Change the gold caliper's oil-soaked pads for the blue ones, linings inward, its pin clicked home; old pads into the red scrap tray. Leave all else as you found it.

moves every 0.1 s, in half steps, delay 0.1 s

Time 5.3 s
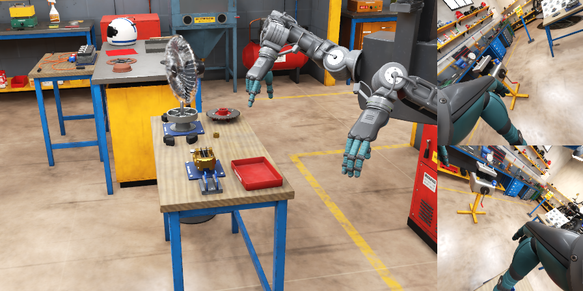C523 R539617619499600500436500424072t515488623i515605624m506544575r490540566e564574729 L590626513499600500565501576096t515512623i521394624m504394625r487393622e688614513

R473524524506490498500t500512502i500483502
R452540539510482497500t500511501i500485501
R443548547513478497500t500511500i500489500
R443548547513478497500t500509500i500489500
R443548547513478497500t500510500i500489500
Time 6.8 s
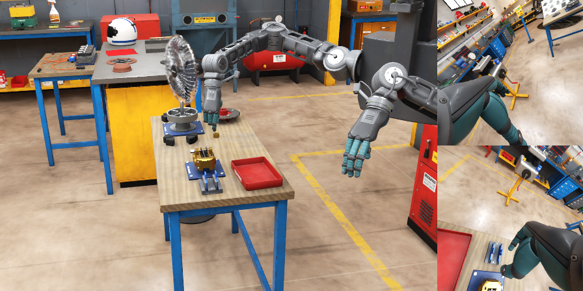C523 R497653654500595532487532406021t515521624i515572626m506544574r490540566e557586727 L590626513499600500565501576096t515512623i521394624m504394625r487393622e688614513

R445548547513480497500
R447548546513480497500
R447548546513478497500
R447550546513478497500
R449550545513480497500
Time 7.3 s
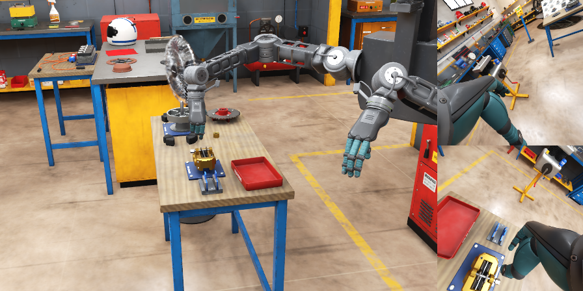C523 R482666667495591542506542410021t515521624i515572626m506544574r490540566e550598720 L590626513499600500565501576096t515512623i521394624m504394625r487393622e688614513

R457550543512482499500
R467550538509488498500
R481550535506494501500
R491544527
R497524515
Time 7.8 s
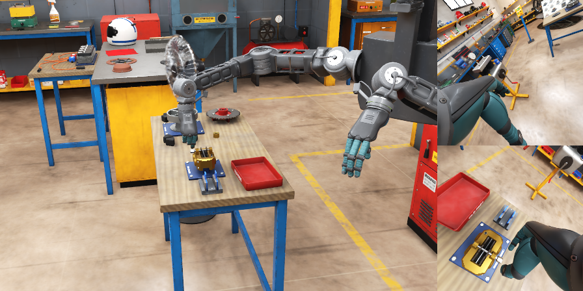C523 R474679677492588547515548414021t515521624i515572626m506544574r490540566e547606716 L590626513499600500565501576096t515512623i521394624m504394625r487393622e688614513

hold
hold
R500500500
R503506500t500505500i500494500
R507522500500498500500
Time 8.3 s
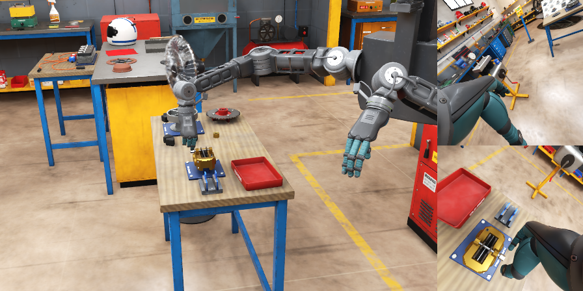C523 R474680677492588547515548414020t515522624i515571626m506544574r490540566e547606716 L590626513499600500565501576096t515512623i521394624m504394625r487393622e688614513

R508538501i500494499
R506542508t500504500i500494499
R501534512i500495500
R500518510t500504500
Rt499504500i500496500
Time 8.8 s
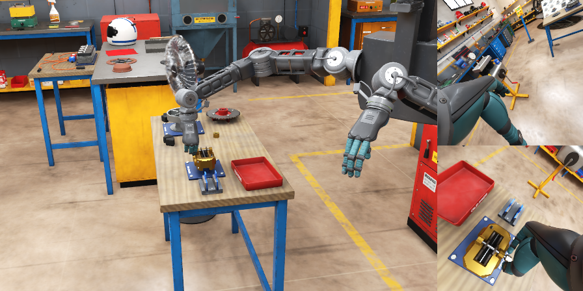C523 R475689679491588547516548414009t516528624i516562626m506544574r490540566e547608715 L590626513499600500565501576096t515512623i521394624m504394625r487393622e688614513

R498500501t499504500i500495500
Rt499504500i500495500
Rt500504500i500495500
Rt500505500i500499500
Rt501509497i502490496m500500499r500500499
Rt503522491i505477489m500500497r500500497
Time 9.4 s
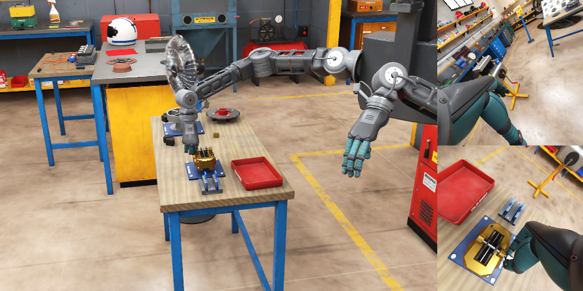C523 R475689679491588547516548414003t515533625i516558626m506544574r490540566e547608715 L590626513499600500565501576096t515512623i521394624m504394625r487393622e688614513

Rt504533484i507466481
Rt504533484i507466481m500500497r500500497
R499500498t504533484m500500497r500500497
R489498496m500500497
R481498495m500500497r500500497
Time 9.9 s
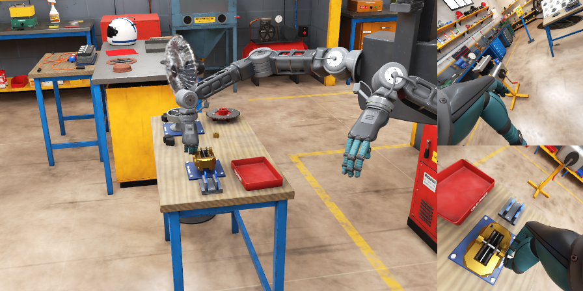C523 R475689679491588547516548414000t515535624i516556625m506544570r490540562e547609715 L590626513500600500565501576096t515512623i521394624m504394625r487393622e688614513

R474498495m500500497r500501497
R468496494
R467496493m500500497r500501497
R468498494
R468498494m500500497r500501498
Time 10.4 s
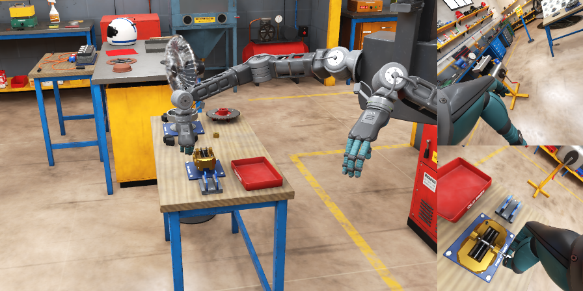C523 R470689678492588547516548414000t516535624i517556625m506544565r490541558e544614709 L591626513500600500565501576096t515512623i521394624m504394625r487393622e688614513

R467500493
R467500493
R472498494
R486500495500500500500
hold
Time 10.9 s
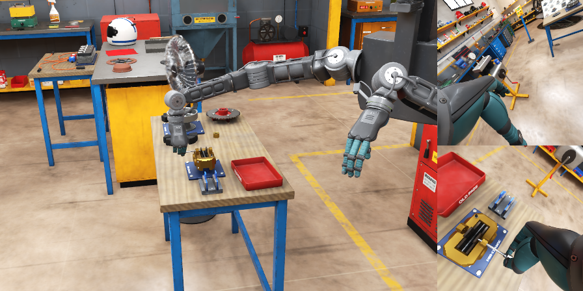C523 R463689676491588547516548414000t515535624i516556625m506544563r490542556e542619702 L590626513499600500565501576096t515512623i521394624m504394625r487393622e689614513

hold
hold
hold
R498500501
R497500500
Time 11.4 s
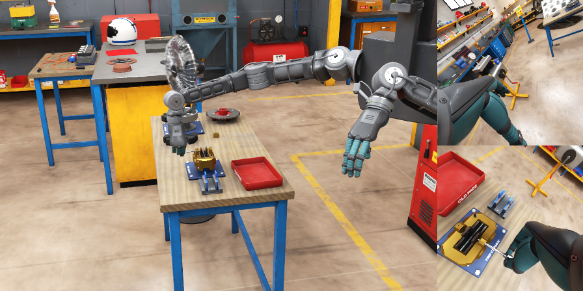C523 R462689676491588547516548414000t515535624i516556625m506544563r490542556e542619702 L590626513500600500565501576096t515512623i521394624m504394625r487393622e688614513

hold
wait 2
R500498500t502518493i503482492
Rt501500500i500499500
R499496498t500498500i500502500
Rt500496500i500504500
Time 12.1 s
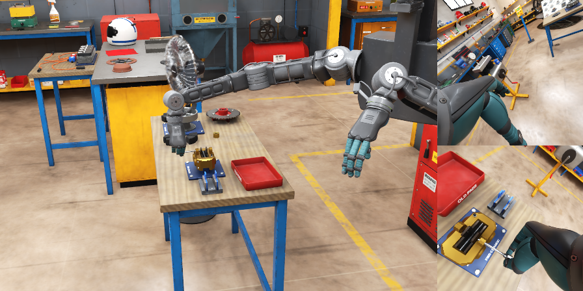C523 R462689676491588547516548414002t515533624i516557626m506544563r490542556e542619702 L590626513499600500565501576096t515512623i521394624m504394625r487393622e688614513

R500498497t500491500i499511500m500500502r500499502
R503496500497500500500t500486500i499517499m500498504r500499505
R512490506489500499500t500491500i499512500m500499507r500498506
R524482512478500497500i499505500m500500506r500499506
R535480519471500495500m500501506r500500505
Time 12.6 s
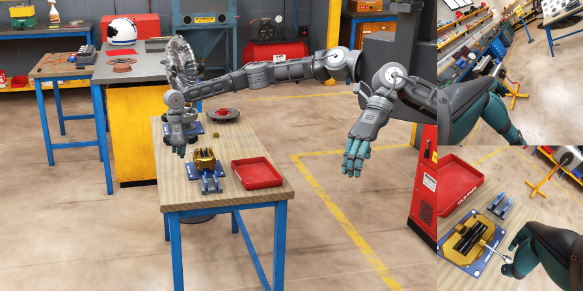C523 R464687676492590542516543411022t514521624i515573625m506543569r490540562e543616707 L590626513499600500565501576096t515512623i521394624m504394625r487393622e688614513

R542480518465500494500t500501500i500499500m500501504r500500503
R551486517464500495500r500500502
R558492516464498495500
R561500516465500494500m500500501
R558506516470500493500
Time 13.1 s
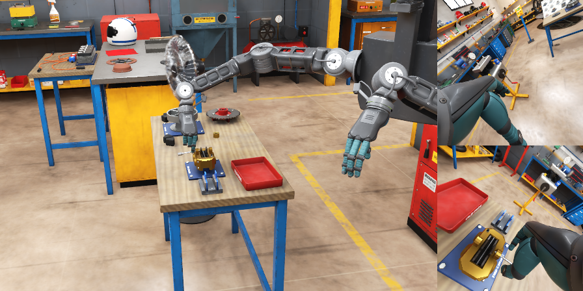C523 R478685680497599513519513403022t515521624i515573625m506544573r490540566e550597720 L590626513499600500565501576096t515512623i521394624m504394625r487393622e689614513

R549516515479500496500
R539522511
R521516504
R507506502
hold
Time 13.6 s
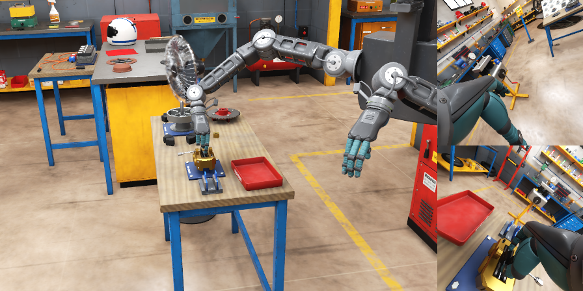C523 R488688682500600500519500402021t515521624i515573625m506543574r490540566e552592722 L590626513500600500565501576096t515512623i521394624m504394625r487393622e689614513

hold
R507502500i500499500
R512504499t501508499i501491499m500500499r500500499
R509502498t500503500i500497500m500500501r501500500
Rt501511498i501489497m500500499r500500499
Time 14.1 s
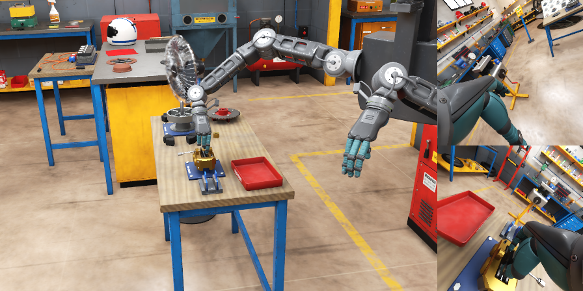C523 R490689682500600500519500402016t515525624i516568625m506543574r490540566e552590722 L590626513500600500565501576096t515512623i521394624m504394625r487393622e688614513

R500500500t500498501i500502501m500500501r500500501
Rt500498501
Rt500498501i500503501
Rt500507498i500492498m500500498r500500499
Rt501514497i501486497m500500497r500500497
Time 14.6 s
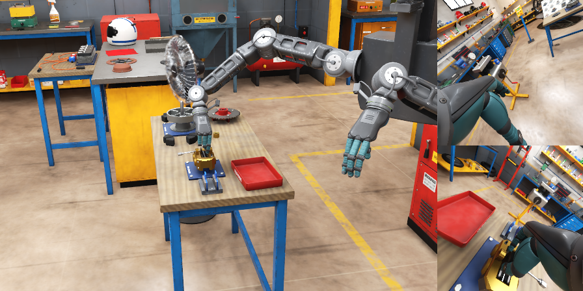C523 R490689682500600500519500402015t515525624i516568626m506543574r490540566e552590722 L590626513499600500565501576096t515512623i521394624m504394625r487393622e688614513

Rt500502500i500497500m499500500r501500500
Rt500501500i500501500r500500501
Rt501506499i501495499m500501500r500500499
Rt501512497i501489497m501500497r500500497
Rt501513497i501489497r500500497
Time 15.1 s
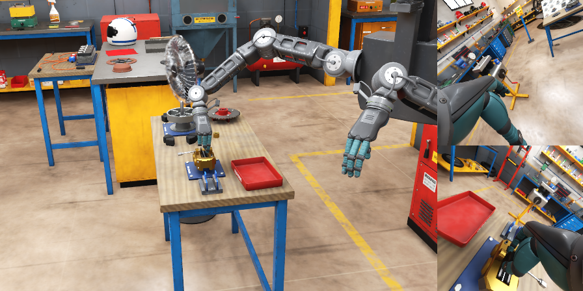C523 R490689682500600500519500402010t515528624i516563625m506544572r490540564e552590722 L590626513499600500565501576096t515512623i521394624m504394625r487393622e688614513

R502496499t501514496i501488496m500500497r500500497
R502476499m500500497r500500497e511492511
R499452498t501514496m500500497e518484517
R497436500m500500497r500500497e522478519
R502434499e522478519
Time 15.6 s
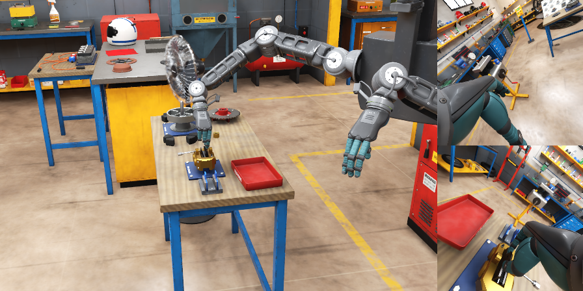C523 R490681682500600501519501402009t515529624i515563625m507544567r490540560e555587725 L590626513499600500565501576096t515512623i521394624m504394625r487393622e689614513

R508432494m500500497r500501497e526478520
R517438489499500498500e527482522
R540460474e532482526
R563486457498500501500i502487496m500501498r500501499e538476526
R575510447498498504500e534476522
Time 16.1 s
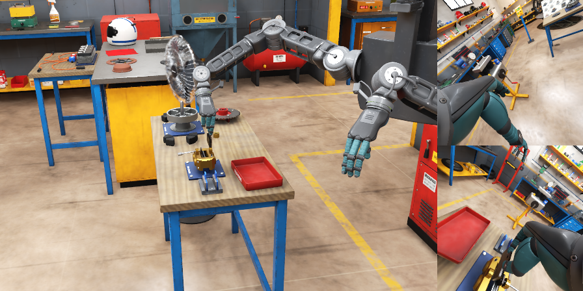C523 R498668676499600500519500402009t515529624i515563625m507544564r490541557e564582731 L590626513499600500565501576096t515512623i521394624m504394625r487393622e688614513

R578522447498498507500
R577530449497496510500r499501499
R578536450497494512500
R578538450497494512500
R578538450497494515500
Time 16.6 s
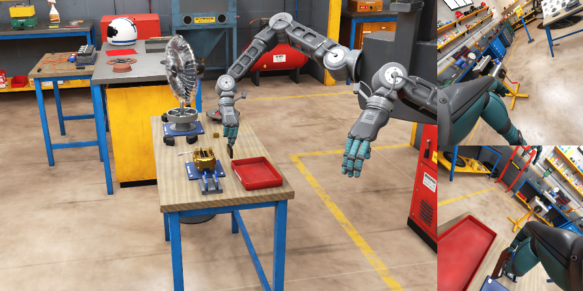C523 R519676662490599498523500403009t515529624i515563625m507545563r489543555e570577735 L590626513500600500565501576096t515512623i521394624m504394625r487393622e689614513

R577538449497494515500
R572536452497494512500
R545522470498496507500
R515508491
Re498498497
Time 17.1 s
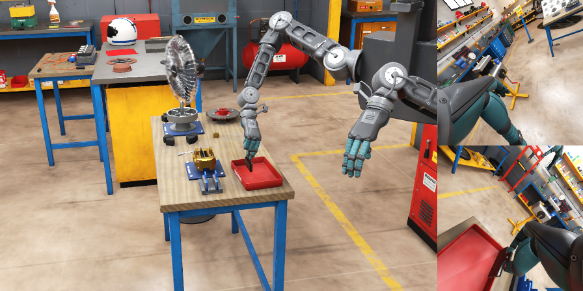C523 R533683653481598495526500403009t515529624i515563625m507545563r489543555e569576734 L590626513500600500565501576096t515512623i521394624m504394625r487393622e689614513

hold
hold
R504526502
R508552504
R511564501
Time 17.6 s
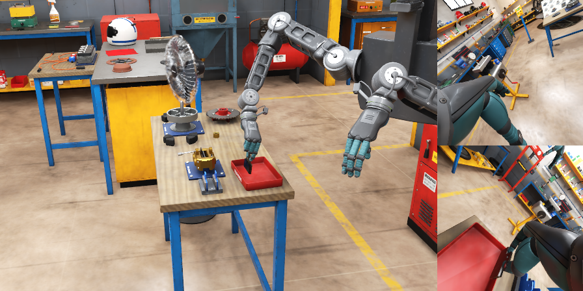C523 R533689653481598495526500403009t515529624i515563625m507545563r489543555e567579733 L590626513499600500565501576096t515512623i521394624m504394625r487393622e689614513

R512560503
R520542507
R532526508
R539520511
R539522511
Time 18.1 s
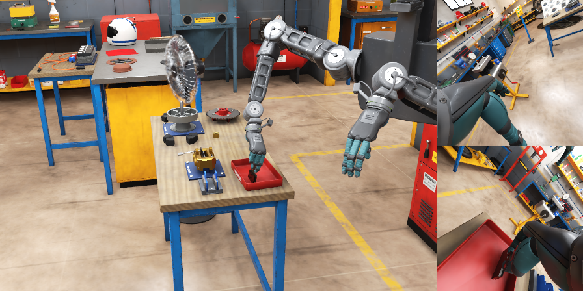C523 R540699655481598494526499403009t515529624i515563625m507545563r489543555e565584734 L590626513499600500565501576096t515512623i521394624m504394625r487393622e689614513

R533528510
R529530508
R525534509
R520534507503500500500
R511522504
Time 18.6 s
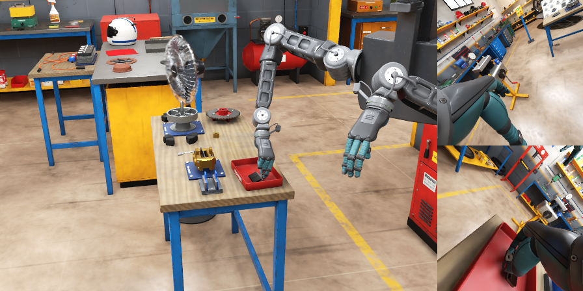C523 R547707657481598495526500403009t515529624i515563625m507545563r489543555e565588734 L590626513500600500565501576096t515512623i521394624m504394625r487393622e689614513

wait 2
R500500500
Rt501510497i502490497
Rt500503499i500497499
R500498500t500499500i500501500
R500496500t500497500i500503500
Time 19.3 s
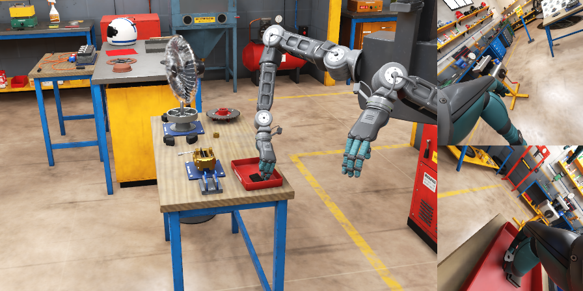C523 R548708657481598495526500403011t515528624i515564625m507545563r489543555e564589734 L590626513499600500565501576096t515512623i521394624m504394625r487393622e689614513

R497492500t500495500i500505500
R489470496t500494500i500507500m500499505r500498505
R478448494m500500506r500499505
R468434492499500498500m500500506r501499505
R457436487m499500506r501499506
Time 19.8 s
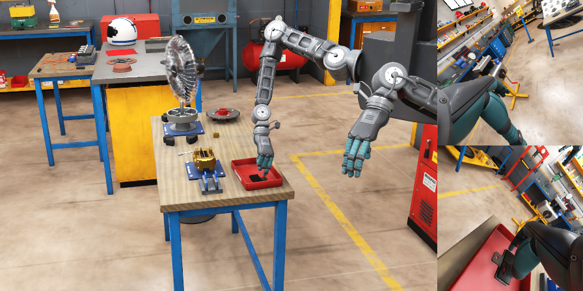C523 R543698656481598495526500403021t515522624i515572625m507544569r490542560e567582734 L590626513499600500565501576096t515512623i521394624m504394625r487393622e689614513

R437452480501502494500m499499505
R418472475501504489500r500499504
R406486469500506487500m500500502
R400492469501506489500
R398494470503506488500
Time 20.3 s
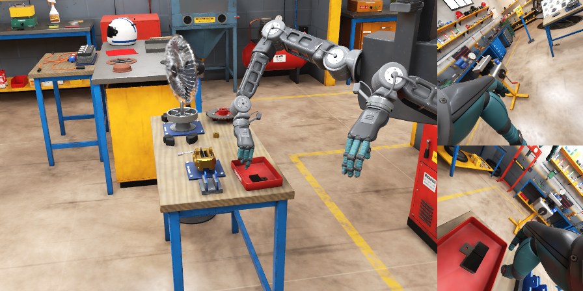C523 R522691650489599497523500403021t515521624i515572625m506543574r490540566e560587730 L590626513500600500565501576096t515512623i521394624m504394625r487393622e689614513

R398494470503506488500
R398496470503506488500
R406496474501506489500
R442498484501504492500
hold
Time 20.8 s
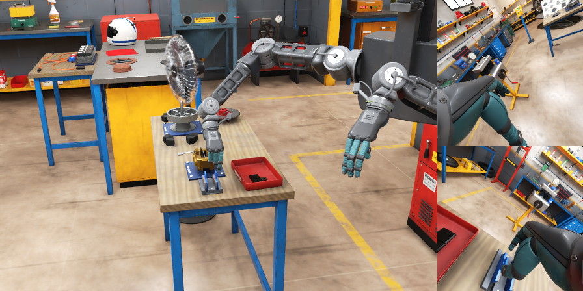C523 R499690643501600500518500402021t515521624i515572625m506543574r490540566e550602720 L590626513499600499565501576096t515512623i521394624m504394625r487393622e689614513

R500500500
hold
R499502498
R503516500
R506530501
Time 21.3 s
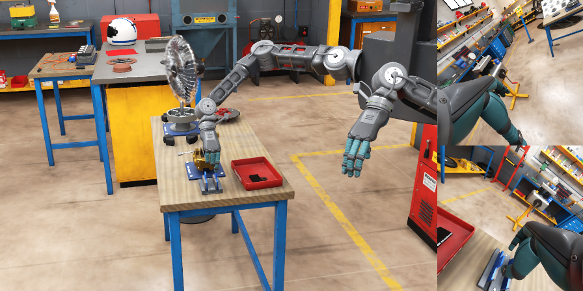C523 R499691643500600500518500402021t515521624i515572625m506543574r490540566e549602719 L590626513499600500565501576096t515512623i521394624m504394625r487393622e689614513

R504536502
R501532502
R501520502
hold
hold
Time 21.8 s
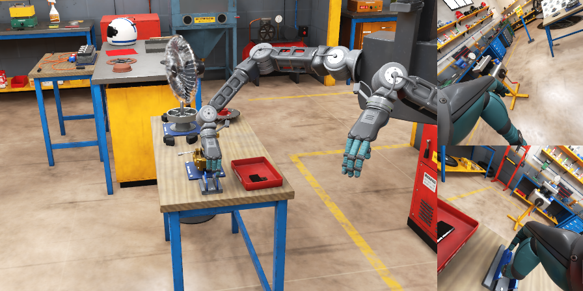C523 R499697643500600500518500402021t515521624i515572625m506543574r490540566e549605718 L590626513499600500565501576096t515512623i521394624m504394625r487393622e689614513

hold
Rt501504500i500497500
hold
Rt500504500i500497500
Rt500503500i500497500
Rt500503500i500497500
Ri500497500
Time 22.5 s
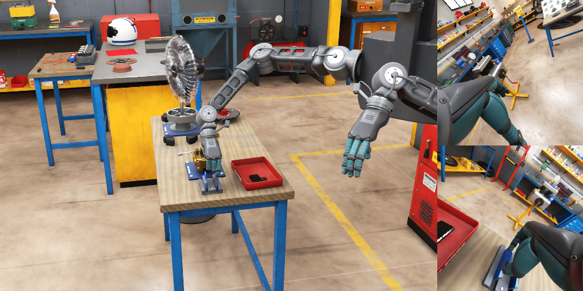C523 R499697643500600500518500402015t515526624i516569625m506543574r490540566e549605718 L590626513499600500565501576096t515512623i521394624m504394625r487393622e689614513

Rt500503500i500497500
Rt500503500i500497500
Rt500503500i500497500
Rt500498500i500496500
Rt500502500i500498500
Rt500508498i500493498m500500498r500500499
Rt501514496i501489496m500500497r500500497
Rt501514496i502488496m500500497
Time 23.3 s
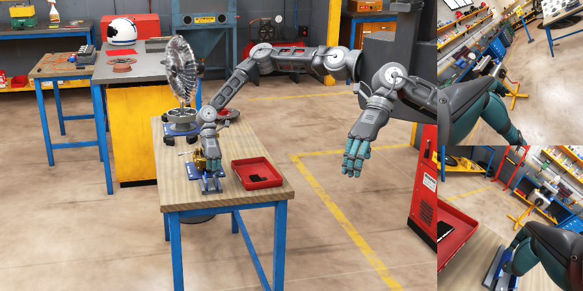C523 R499697643500600500518500402010t515529624i515564625m506543573r490540565e549605718 L590626513499600500565501576096t515512623i521394624m504394625r487393622e689614513

R499486498t501514496i502488496m500500497r500500497
R499462498m500500497r500500497
R498438507m500500497
R494424522m500500497r500500497
R491418535
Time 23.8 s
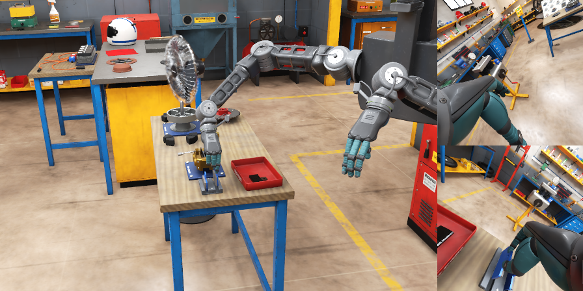C523 R499688644500600500518500402009t515530624i515564625m506544568r490540560e551599722 L590626513499600500565501576096t515512623i521394624m504394625r487393622e689614513

R489420544500500500500m500500497r500501497
R487434555
R484454571m500500497
R479474584m500501498r500501499
R478488593
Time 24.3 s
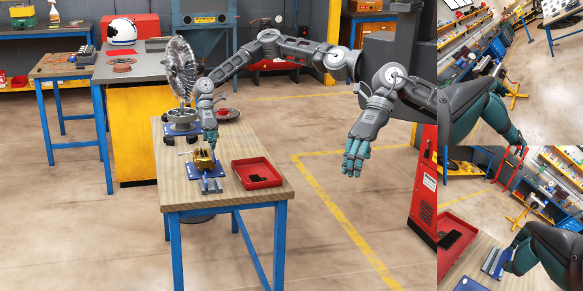C523 R495671659500600500518500402009t515530624i515564625m506544564r490541557e557590728 L590626513499600500565501576096t515512623i521394624m504394625r487393622e689614513

R476498597
R477500598m500501499r500501499
R483500576
R491498537
hold
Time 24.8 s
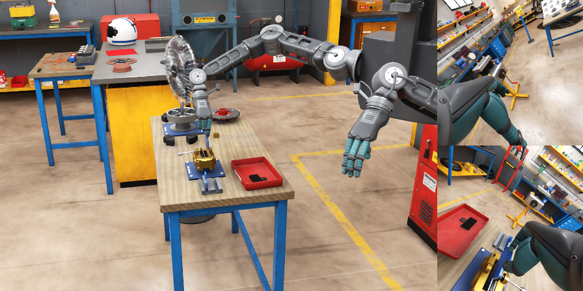C523 R490671682500600500518500402010t515530624i515564625m506545563r490543556e559588729 L590626513499600500565501576096t515512623i521394624m504394625r487393622e689614513

hold
R500500500
R501510502500500503500
R502530503501500504500
R501540502501502504500
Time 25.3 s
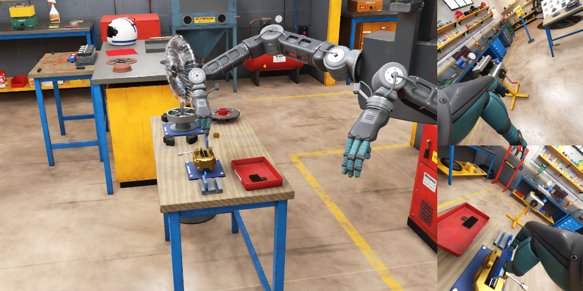C523 R490672682499600500518500402010t515530624i515564625m506545563r490543556e559589729 L590626513499600500565501576096t515512623i521394624m504394625r487393622e689614513

R500538500501502504500
R498534501
R501534502
R500532500
R500530500
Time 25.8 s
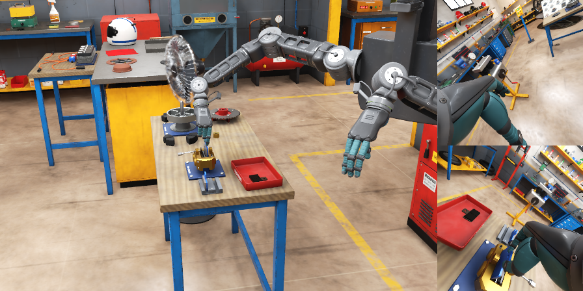C523 R490682682497600500517501402010t515530624i515564625m506545563r490543556e557592728 L590626513499600500565501576096t515512623i521394624m504394625r487393622e689614513

R500528500
R500528500
R500522500
R500510500
hold
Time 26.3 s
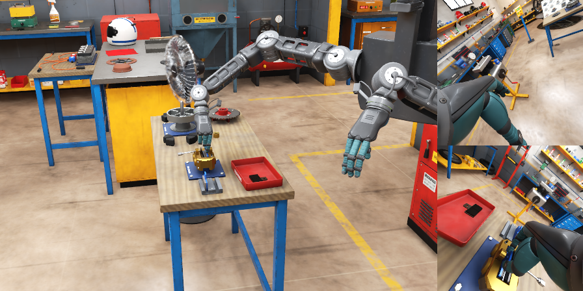C523 R490689682497600500517501402010t515530624i515564625m506545563r490543556e556594727 L590626513500600500565501576096t515512623i521394624m504394625r487393622e689614513

hold
R500500500t501507498i501494498
Rt500499500i500499500
Rt500498500i500502500
Rt500497500i500503500
hold
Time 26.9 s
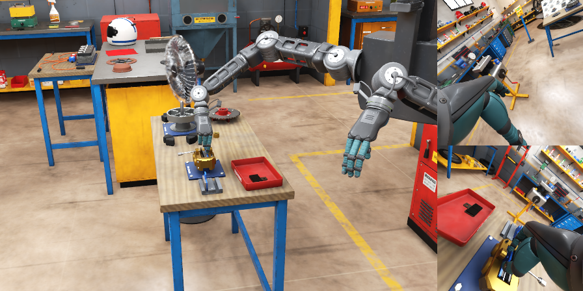C523 R490689682497600500517501402013t515527624i515566625m506545563r490543556e556594727 L590626513499600500565501576096t515512623i521394624m504394625r487393622e689614513

hold
Rt500498500i500501500m500499505r500499504
Rt500498500i500502500m500499506r500499505
R494500499m500500506r500499506
R484500495500498497500m500500503r500499506
R477498493499498496500i500501501m500500502r500499505
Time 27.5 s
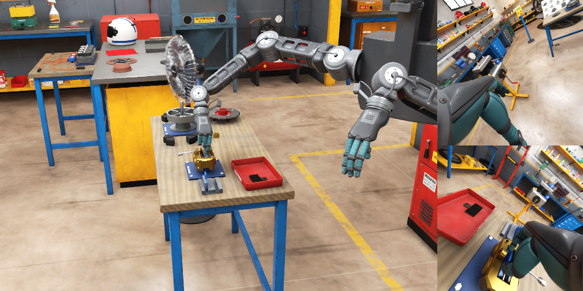C523 R489689682497600500517501402017t515525624i515569625m506545569r490541561e555596726 L590626513500600500565501576096t515512623i521394624m504394625r487393622e689614513

R474498492499498496500m500500502
R479500496m500500502
Rm500500502
Rm500500502
Rm500500502
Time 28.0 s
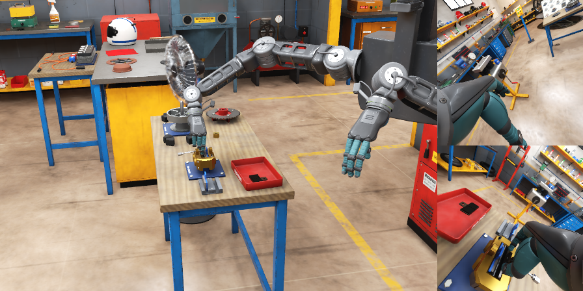C523 R484689680500600500519500402018t515524624i515570626m507544572r490541565e552599723 L590626513500600500565501576096t515512623i521394624m504394625r487393622e689614513

hold
Rt500504501i500494500m500499502
hold
Rt500504500i500493499
Rt500501500i500493500
Ri500494500
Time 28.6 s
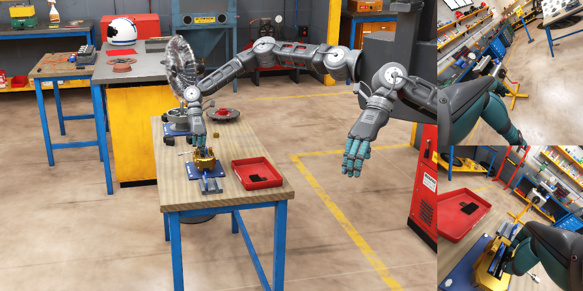C523 R484689681500600500519500402011t515527625i515564626m507543574r490541565e552599723 L590626513499600500565501576096t515512623i521394624m504394625r487393622e689614513

Rt500505499i500496499
Rt501512497i501493497m500500498r500500498
Rt502518495i502488495m500500497r500500497
R500486500
R499462498i502486496m500500497r500500497
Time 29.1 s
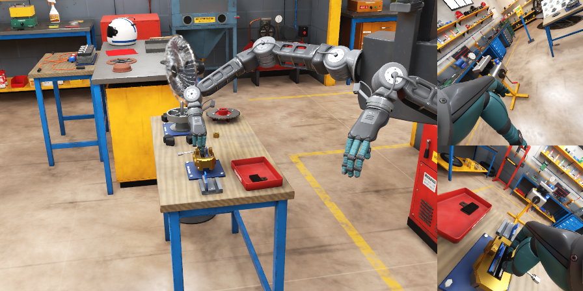C523 R484688681500600500519500402009t515529624i515562625m507543572r490541563e552599723 L590626513500600500565501576096t515512623i521394624m504394625r487393622e689614513

R499440498m500500497r500500497
R499430498t501515496i502486495m500500497
R506430498m500500497r500500497
R518432497
R541450494m500500497r500501497
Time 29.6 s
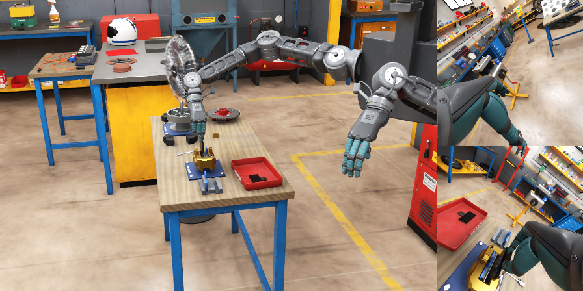C523 R486671680499600500519501402009t515529624i515562625m507544568r490541559e557591728 L590626513499600500565501576096t515512623i521394624m504394625r487393622e689614513

R571478488
R591506483498498504500m500500497
R596526484497496510500r500501499
R593538486497494512500
R591544488497494515500m500501498r500501499e552484528
